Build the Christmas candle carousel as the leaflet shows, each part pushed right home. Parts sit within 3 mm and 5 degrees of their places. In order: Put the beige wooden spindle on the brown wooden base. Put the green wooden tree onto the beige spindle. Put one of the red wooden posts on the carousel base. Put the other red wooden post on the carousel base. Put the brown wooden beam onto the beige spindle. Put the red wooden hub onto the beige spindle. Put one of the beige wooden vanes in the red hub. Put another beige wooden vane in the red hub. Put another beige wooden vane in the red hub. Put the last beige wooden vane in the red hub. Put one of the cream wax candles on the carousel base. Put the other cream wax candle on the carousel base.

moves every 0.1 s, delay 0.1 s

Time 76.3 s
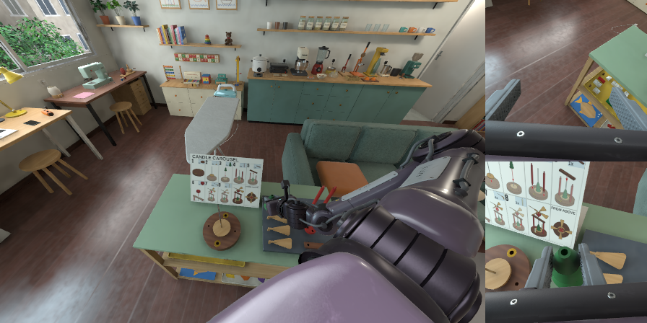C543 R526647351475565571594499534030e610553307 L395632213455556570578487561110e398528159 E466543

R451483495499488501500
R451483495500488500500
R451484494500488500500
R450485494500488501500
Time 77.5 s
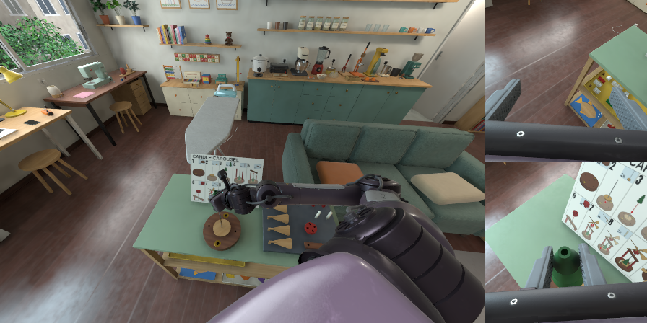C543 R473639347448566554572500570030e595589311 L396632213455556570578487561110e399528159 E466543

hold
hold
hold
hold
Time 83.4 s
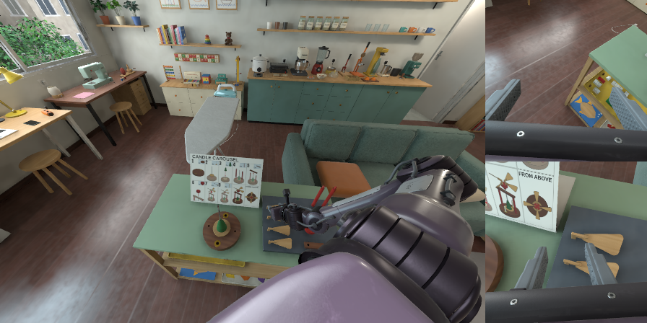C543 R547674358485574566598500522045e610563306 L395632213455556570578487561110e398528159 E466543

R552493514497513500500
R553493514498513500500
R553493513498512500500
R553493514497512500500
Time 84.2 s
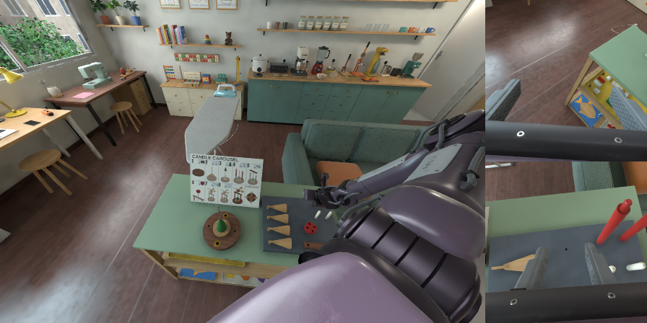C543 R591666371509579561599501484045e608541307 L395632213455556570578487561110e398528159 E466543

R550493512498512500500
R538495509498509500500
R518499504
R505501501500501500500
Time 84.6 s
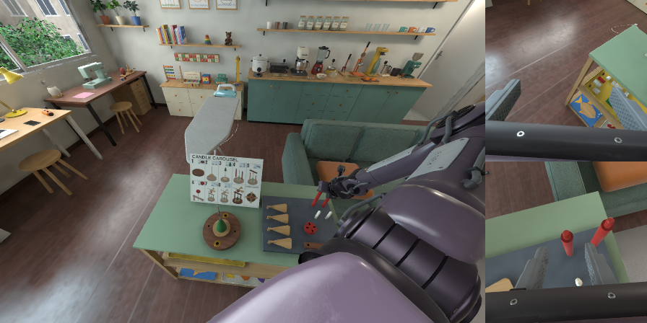C543 R606664375517580557596500472045e608538307 L395632213455556570578487561110e398528159 E466543

hold
hold
R501502499
hold
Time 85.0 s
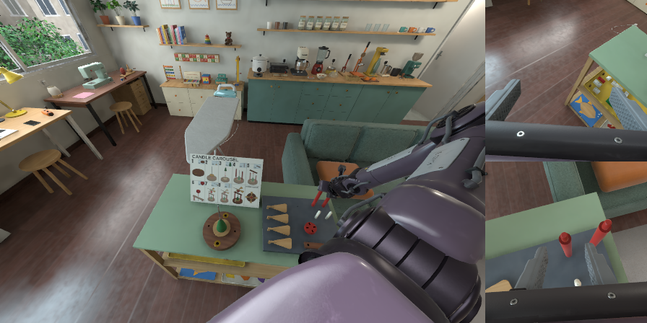C543 R606664375517580557596500472045e608538307 L395632213455556570578487561110e398528159 E466543

R501503499
R500503499
hold
hold
hold
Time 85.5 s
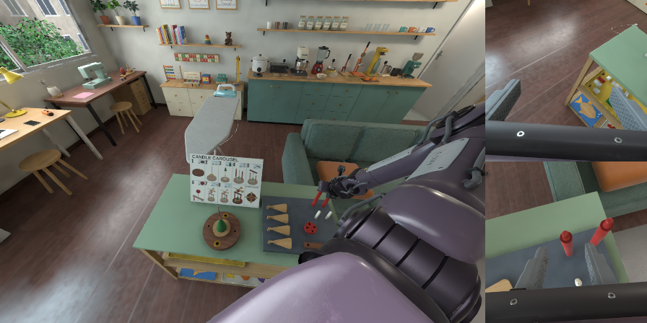C543 R606664375517580557596500472045e608538307 L395632213455556570578487561110e398528159 E466543

R504509504
R506516509
R506520511
R506519512
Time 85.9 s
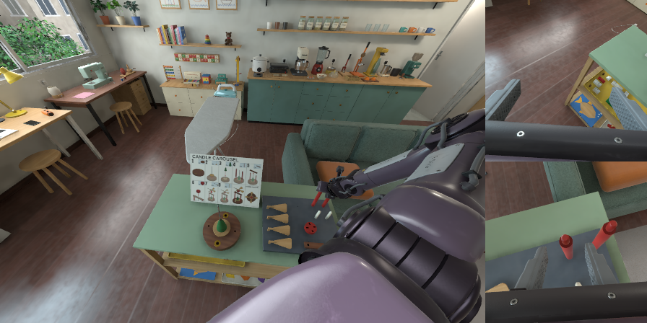C543 R607669378517580557596500472045e609545307 L395632213455556570578487561110e398528159 E466543

R505518512
R504516510
R503510505
R502504501
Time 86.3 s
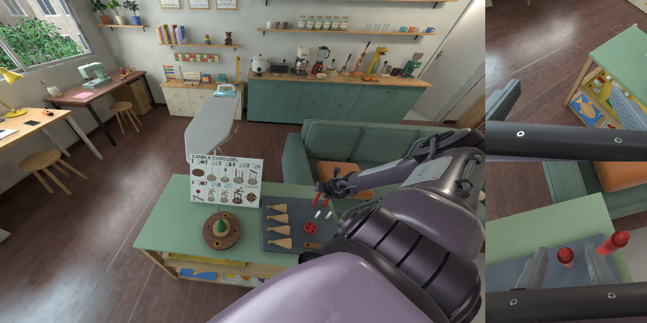C543 R608675382517580557596500472045e610552307 L395632213455556570578487561110e398528159 E466543

hold
hold
R502502499500500501460
R502502500500500501460
R502502500500500500460
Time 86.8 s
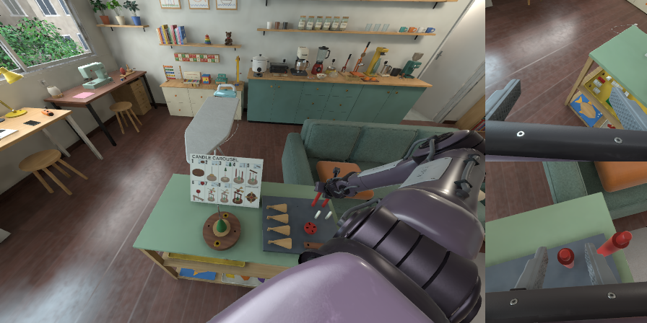C543 R608675383516580557596500472045e610552307 L395632213455556570578487561110e398528159 E466543

hold
R501502499500500500461
hold
hold
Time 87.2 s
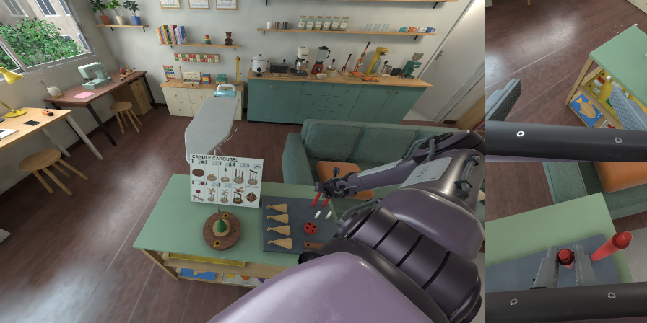C543 R608675382517580557596500472017e610553307 L395632213455556570578487561110e398528159 E466543

hold
R502497500
R502488500
R499478498
R494470496
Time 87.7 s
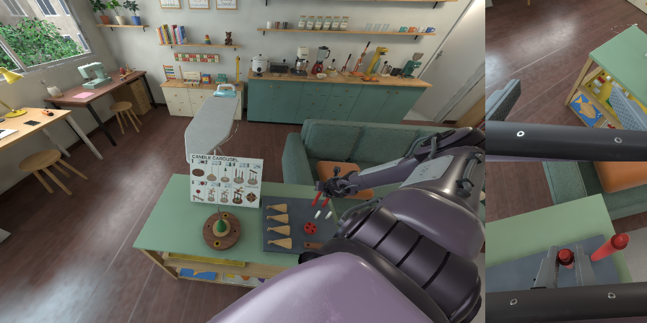C543 R608671382517580557596500472017e609547307 L395632213455556570578487561110e398528158 E466543

R482471492500499500500
R466481487
R454491483500498500500
R451495481500497500500
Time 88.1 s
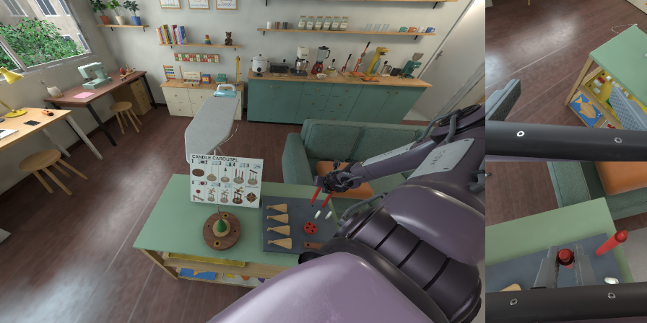C543 R596660378516580557596500473017e608537307 L395632213455556570578487561110e398528159 E466543

R452497481500497501500
R452497481500498501500
R451497480500498500500
R451497480500498500500
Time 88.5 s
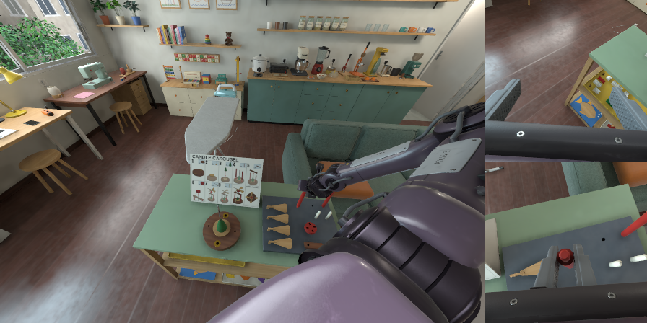C543 R574657370514580558597500477017e609540307 L395632213455556570578487561110e398528159 E466543

R451498480500497500500
R452499480
R453501481500498500500
R453502481500498500500
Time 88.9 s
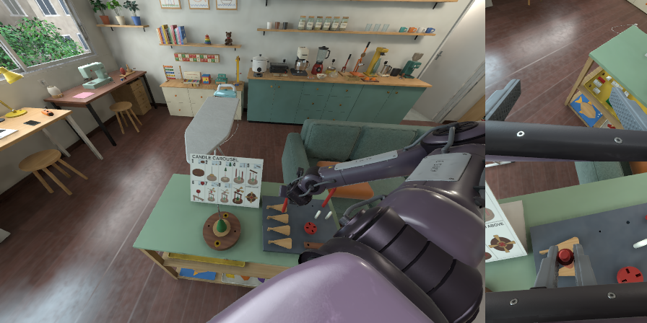C543 R551656361512580558598500480017e609555308 L395632213455556570578487561110e398528159 E466543

R453503481500498500500
R453504482500498500500e466583508
R460504485500498500500
R473504490500498500500
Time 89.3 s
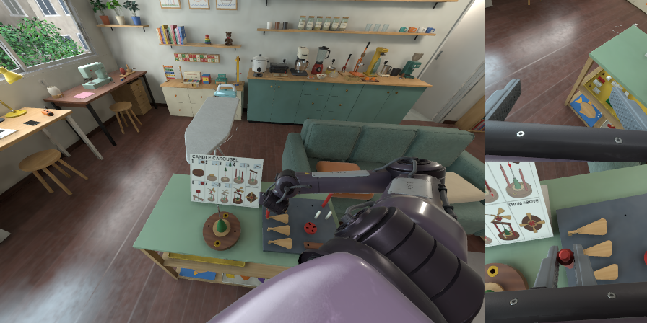C543 R529656353510580559599500484017e600582310 L395632213455556570578487561110e398528159 E466543

R484506493
R483505494500498501500e468557482
R485505494500499501500e469566463
R489506493e466560460
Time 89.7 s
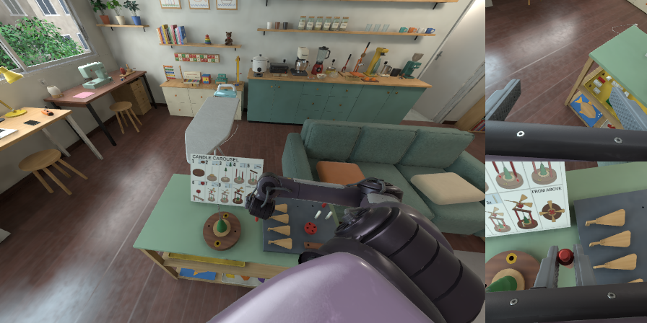C543 R518656349508581559599501487017e592600303 L396632213455556570578487561110e399528159 E466543

R476505488501499500500e457553465
R459506484501497500500e451543476
R451507481e452529491
R449506481500498500500e451518504
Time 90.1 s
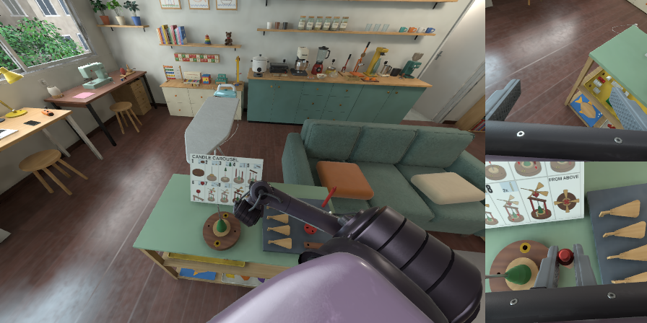C543 R504658344507580559599500488017e578616292 L395632213455556570578487561110e398528159 E466543

R450506480500497501500e448514510
R450506480500497501500e445510511
R450506482500497501500e442506512
R451505487500497501500
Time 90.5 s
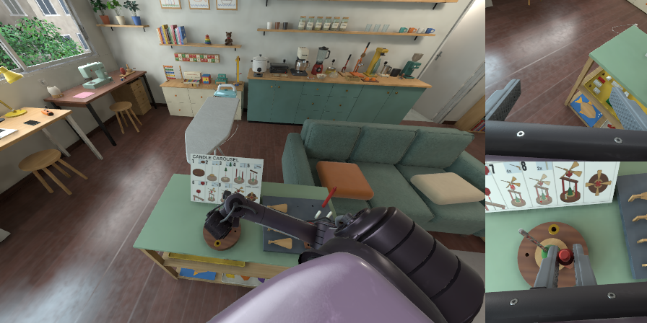C543 R481660335505580559600499492017e560620295 L396632213455556570578487561110e399528159 E466543

R456504505
R462504524500499501500
R474504535
R485505538
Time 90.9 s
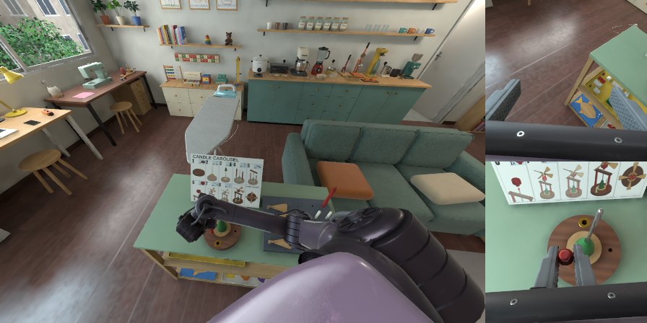C543 R462662340504580560600500494017e545614306 L396632213455556570578487561110e399528159 E466543

R494511527
R500517512
R503514502
hold
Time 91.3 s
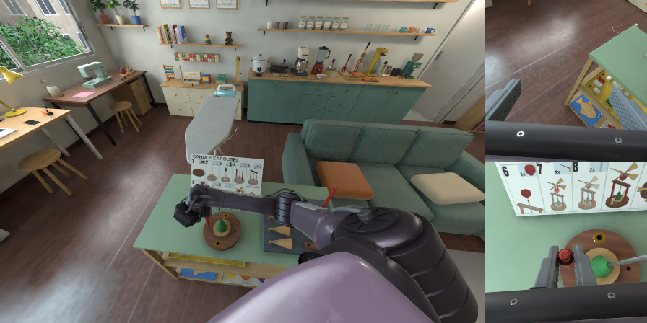C543 R458668349503580560600500494017e542607314 L396632213455556570578487561110e399528158 E466543

hold
hold
R503503499
R503505499
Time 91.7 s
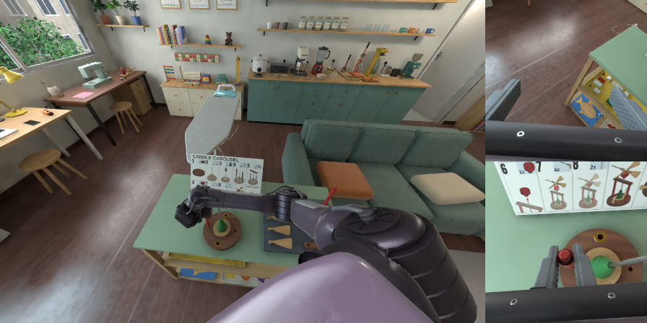C543 R458668350503580560600500494017e542607315 L396632213455556570578487561110e399528159 E466543

R503506500
R502507500
R502510499
R502512498
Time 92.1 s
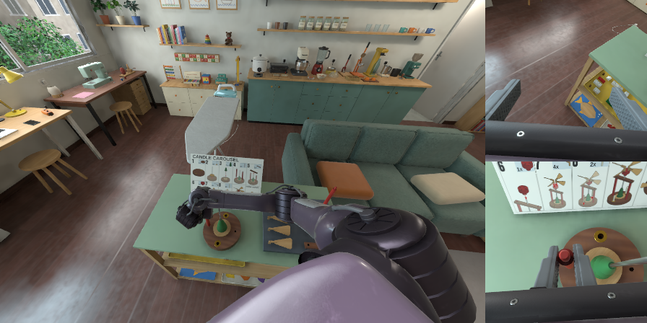C543 R459671350503580559600500494017e542606316 L396632213455556570578487561110e399528159 E466543

R502510499
R502506499
R503505499
hold
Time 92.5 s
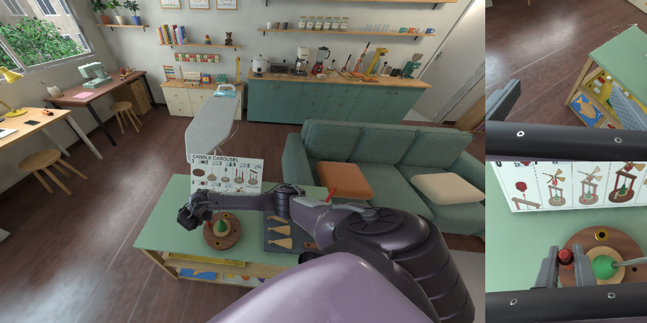C543 R458674350503580560600500494017e541605317 L396632213455556570578487561110e399528159 E466543

hold
R503505499499499500519
hold
R503505498500500500500
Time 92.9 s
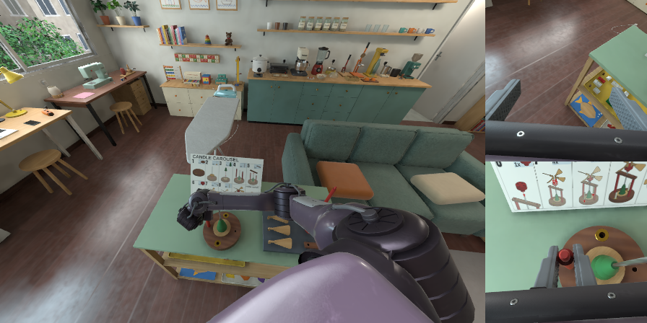C543 R458674350503580560600500494017e541605317 L396632213455556570578487561110e399528159 E466543

hold
hold
hold
R502498497
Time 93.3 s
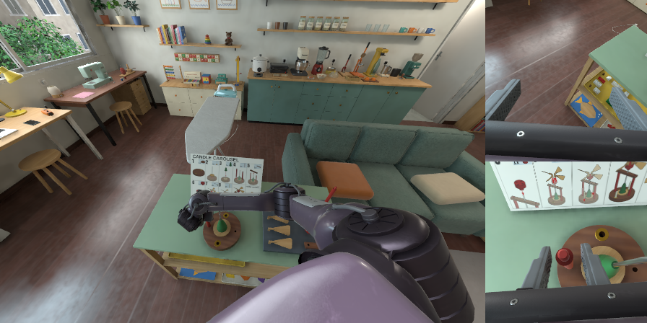C543 R459675350503580560600500494036e542605316 L396632213455556570578487561110e399528159 E466543

R502489490
R501478482
R503470474
R509467472
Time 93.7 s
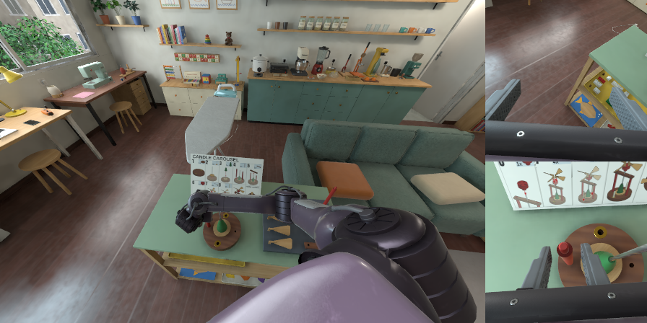C543 R458668345503580560600501495036e543611310 L396632213455556570578487561110e399528159 E466543

R525474475499501500500
R542483481500503500500
R553493489500504499500
R558500495500503499500
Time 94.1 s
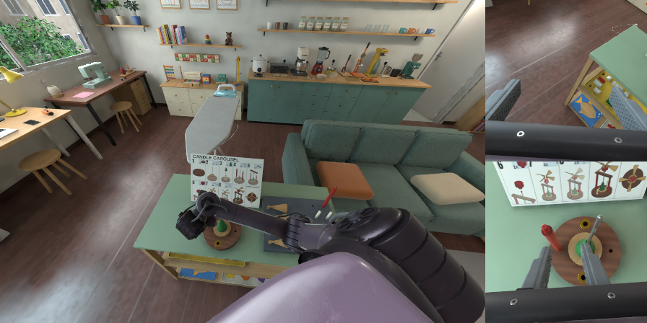C543 R471658335504580559600501492036e556622293 L396632213455556570578487561110e399528159 E466543

R559504500500503500500
R558504503500504500500e538492498
R557504506500504499500e538488501
R557504508501504499500e535485502
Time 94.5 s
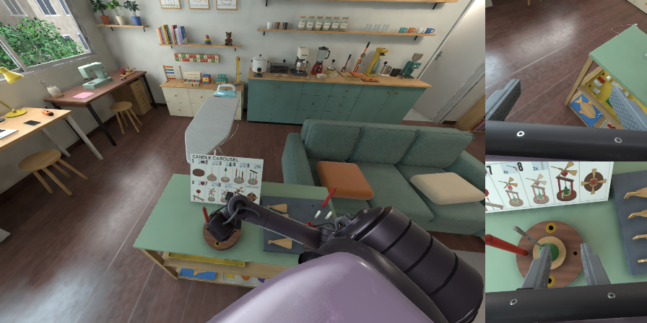C543 R495658335507580559599501488036e578617290 L396632213455556570578487561110e399528159 E466543

R557504510501504500500
R557505513500504500500
R557506515500504500500
R556507516500503499500
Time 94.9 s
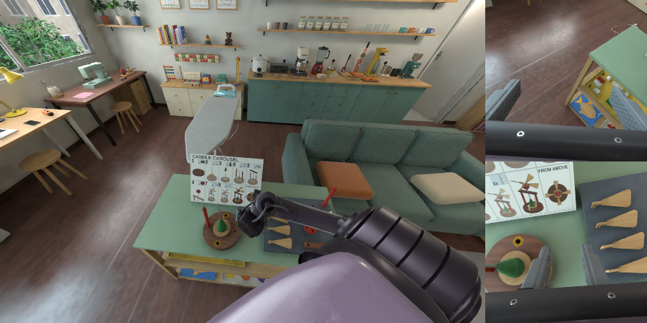C543 R518659340510580559598500482036e599598297 L395632213455556570578487561110e399528159 E466543

R555506517500503499500e525445524
R555506517500503500500e519443515
R556506516500503500500
R556506516500503500500
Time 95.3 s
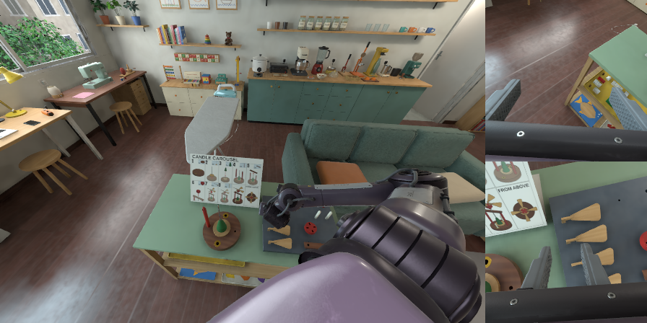C543 R541661347514580558597499477036e609564307 L395632213455556570578487561110e398528159 E466543

R555505517500503501500
R555504517500503501500
R555504517501503501500
R554504517501503500500
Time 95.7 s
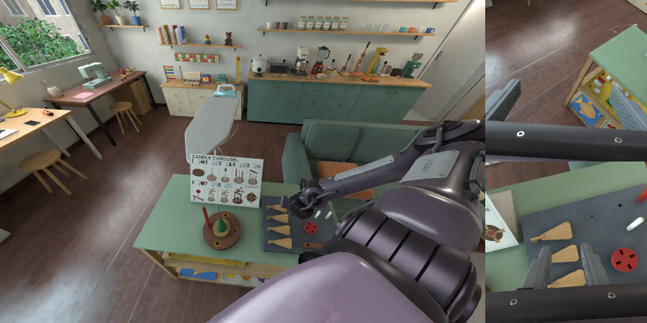C543 R564661355516580557596500473036e606541310 L395632213455556570578487561110e398528159 E466543

R554504517500503500500
R554504516500503501500
R554504516500503500500
R554504516500503500500
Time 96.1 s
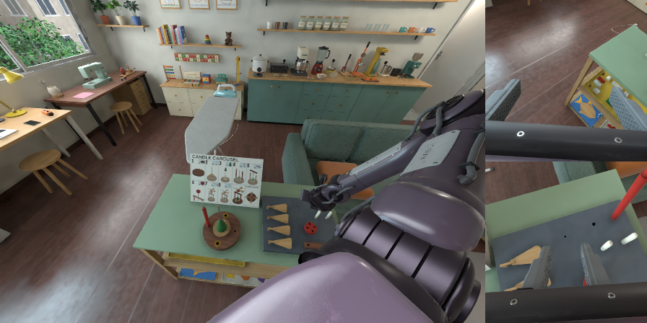C543 R587662363518580557595500469036e604534311 L395632213455556570578487561110e398528159 E466543

R555504517500503500500
R554504516500503500500
R551504515500503500500
R548504514500503500500
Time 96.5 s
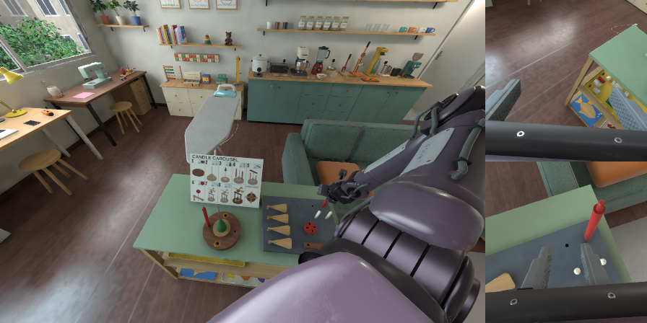C543 R610664370521580556594500465036e604535311 L395632213455556570578487561110e398528159 E466543

R531503510
R512502503500501500500
hold
hold
